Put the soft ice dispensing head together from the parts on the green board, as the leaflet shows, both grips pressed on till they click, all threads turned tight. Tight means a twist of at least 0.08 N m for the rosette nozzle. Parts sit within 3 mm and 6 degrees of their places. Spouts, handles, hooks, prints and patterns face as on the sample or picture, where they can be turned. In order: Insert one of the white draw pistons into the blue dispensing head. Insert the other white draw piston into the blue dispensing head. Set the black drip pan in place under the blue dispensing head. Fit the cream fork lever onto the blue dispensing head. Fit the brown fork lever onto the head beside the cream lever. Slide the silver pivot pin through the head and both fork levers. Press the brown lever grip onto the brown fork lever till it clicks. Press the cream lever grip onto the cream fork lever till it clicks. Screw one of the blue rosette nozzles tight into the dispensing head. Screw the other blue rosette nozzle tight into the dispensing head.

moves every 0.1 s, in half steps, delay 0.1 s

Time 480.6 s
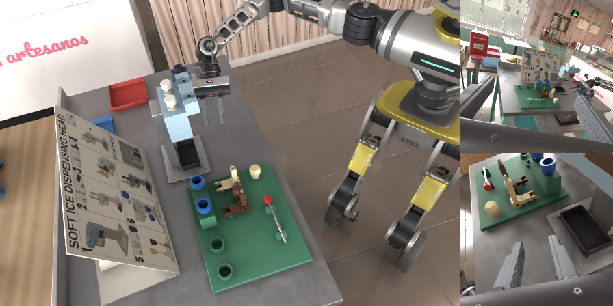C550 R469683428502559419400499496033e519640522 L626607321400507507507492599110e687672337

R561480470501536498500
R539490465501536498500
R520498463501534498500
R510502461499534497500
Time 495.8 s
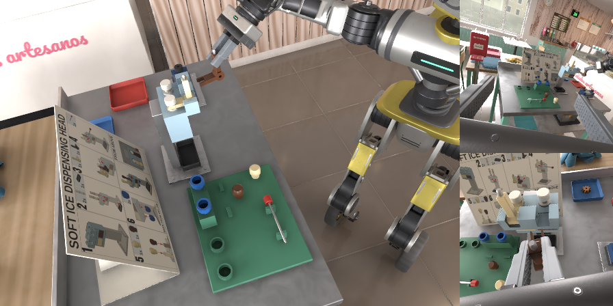C550 R472633431431562461451500587015e513636514 L626607321400507507507492599110e687672337

hold
hold
R494500499
R485500500502502501500
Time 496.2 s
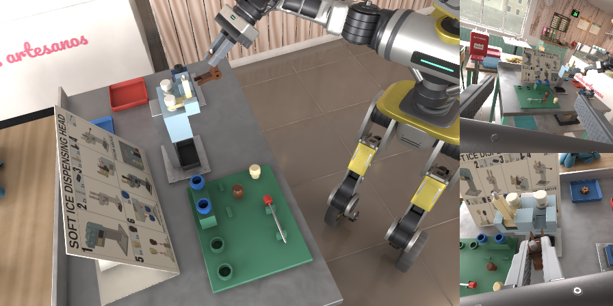C550 R471633431431562461451500587015e513636514 L626607321400507507507492599110e687672337

R480500500
R480500500499504502500
R482500492497516501500
R481500483500526500500
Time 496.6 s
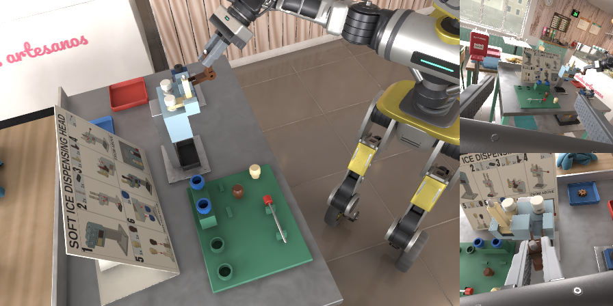C550 R467633431430561463454500589015e512636513 L626607321400507507507492599110e687672337

R474500480500524500500
R469500480500516500500
R469500482500508500500
R470500485
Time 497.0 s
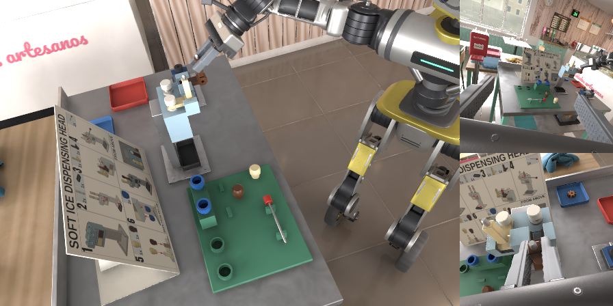C550 R461633427425562475468499595015e507634505 L626607321400507507507492599110e687672337

R478500490500500500500
R487500494497502501500
hold
R500500500500500500500
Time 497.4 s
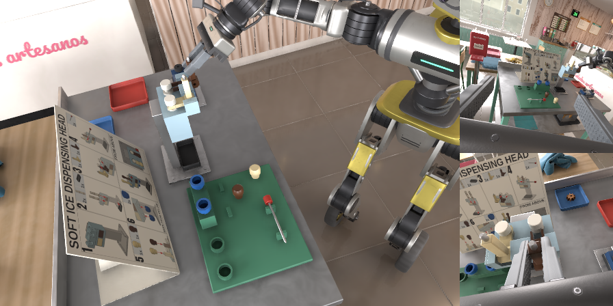C550 R457633426424561477470500596015e505633502 L626607321400507507507492599110e687672337

hold
R500498500
hold
R496500498
R492500499500502500500
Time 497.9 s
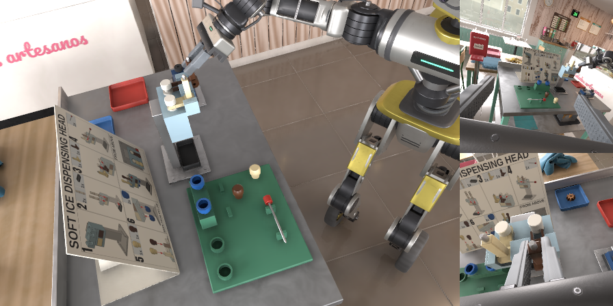C550 R457633426425561477470499595015e505633502 L626607321400507507507492599110e687672337

R490502498
R490502498
R486502496
R483500495
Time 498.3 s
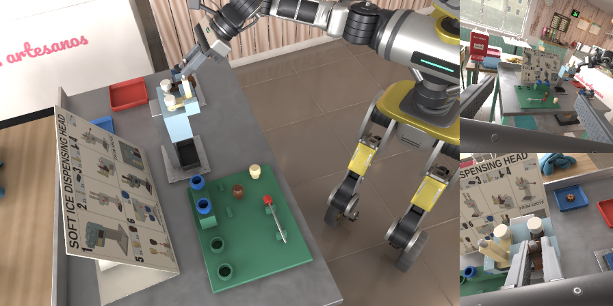C550 R455633425424562477471499596015e505633501 L626607321400507507507492599110e687672337

R485500495
R489500495
hold
R498500499
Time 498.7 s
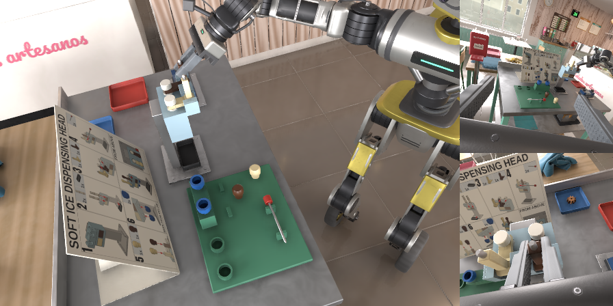C550 R452633424424562477471499596015e504633500 L626607321400507507507492599110e687672337

hold
hold
R500500500500500500513
hold
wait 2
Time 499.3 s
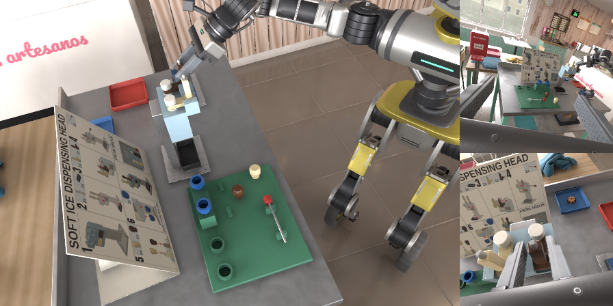C550 R452633424424561477471499596028e504633500 L626607321400507507507492599110e687672337

R509492504
R525478509
R542468509500498500504e505484504
R550468506502496501500
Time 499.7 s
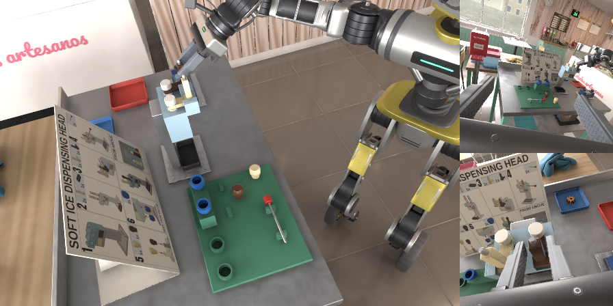C550 R454631425424561477471499596028e504633500 L626607321400507507507492599110e687672337

R551480498506488502500
R551496483510480502500
R551506472512474503500
R556510466514468504500
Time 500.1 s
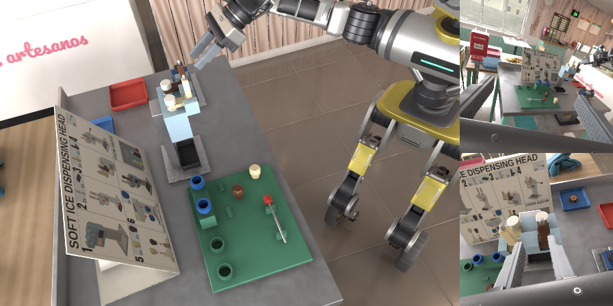C550 R465627425426561473463495593032e505630501 L626607321400507507507492599110e687672337

R557518464514466504500
R553526462514466504500
R545536461515466505500
R540544458515464505500
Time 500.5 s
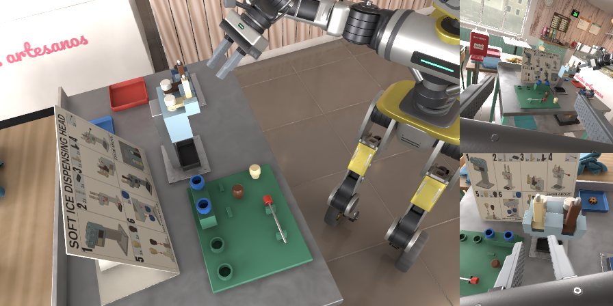C550 R476630417431562462442485580032e505631500 L626607321400507507507492599110e687672337

R534552458514464504500
R529560458514466504500
R527564457515466505500
R528566455515466505500
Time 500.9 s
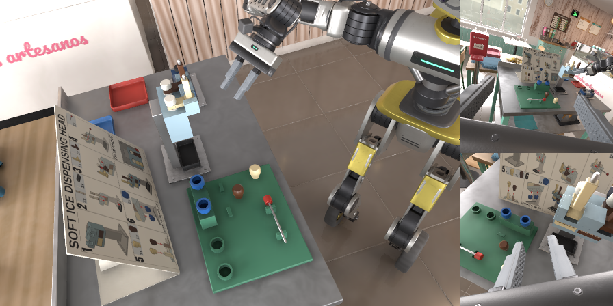C550 R484641408440565453425475561032e504633500 L626607321400507507507492599110e687672337

R528564455514466504500
R527564457514466504500
R527564457515466505500e492504479
R527566457515466505500e491504476
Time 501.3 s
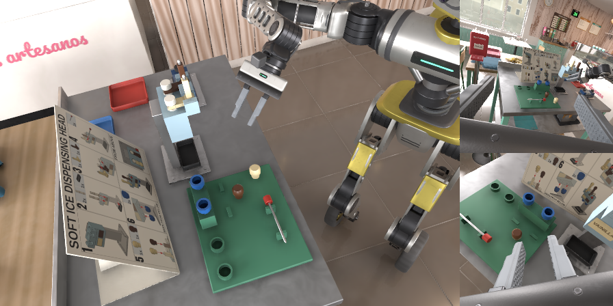C550 R490655399451569446413467537032e503635496 L626607321400507507507492599110e687672337

R527564457514466504500
R529566458514466504500
R529564458514466504500
R527566457515466505500
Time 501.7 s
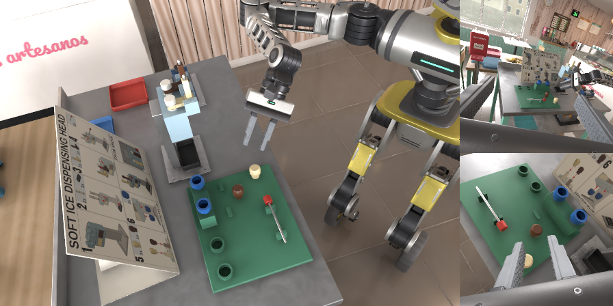C550 R496669389462573443408461510032e500637490 L626607321400507507507492599110e687672337

R526564459513466506500
R527560464513468506500
R522550470512474503500
R517536477508482501500
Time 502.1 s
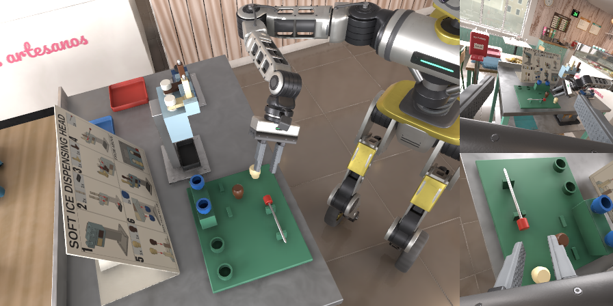C550 R502683381474578443411458484032e498640482 L626607321400507507506492599110e687672337

R510522487504488502500
R504508495
Re499490497
hold
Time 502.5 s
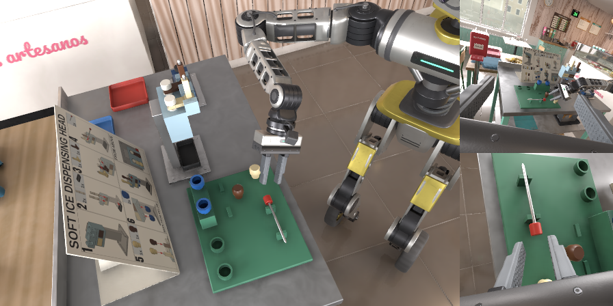C550 R504688377478580444414458473032e498642478 L626607321400507507507492599110e687672337

hold
hold
R496512489
R494526480
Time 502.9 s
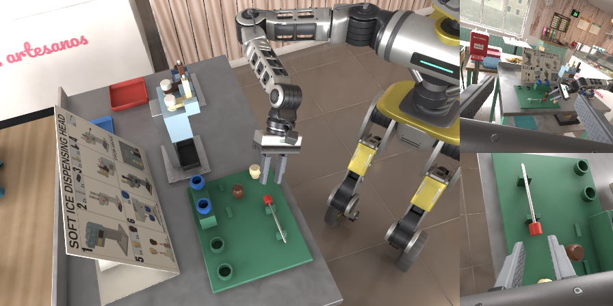C550 R504688377478580444413458473032e498640478 L626607321400507507507492599110e687672337

R491536474
R491536474
R492532477
R495524482
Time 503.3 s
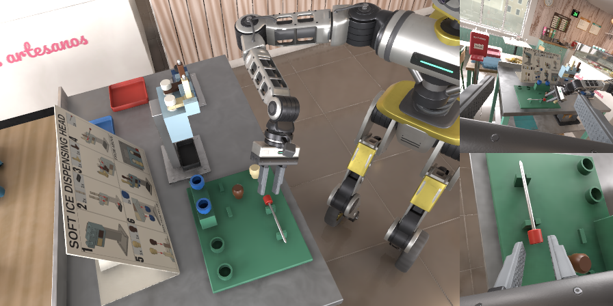C550 R502695373478580444413458473032e497643473 L626607321400507507506492599110e687672337

R498512490
R499504497
hold
R500500500500500500468
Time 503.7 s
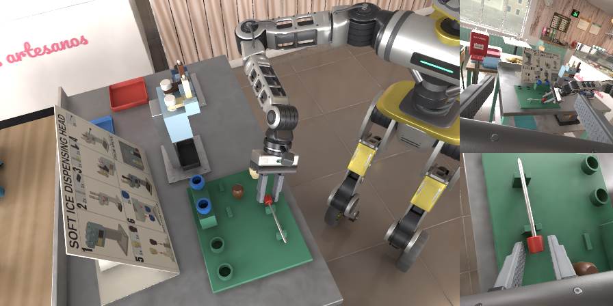C550 R502698370478580444413458473032e497644471 L626607321400507507507492599110e687672337

hold
hold
hold
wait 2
R498478504
